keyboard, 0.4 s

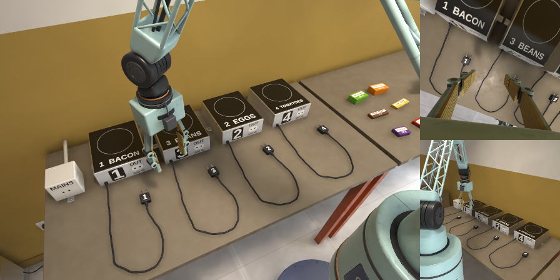R -143 627 525, 2 100 1, 75 -2 66, 92. Base. Camera 798, -1 72 69, 100 2 0

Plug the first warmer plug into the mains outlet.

> a66 f49 s48 e13
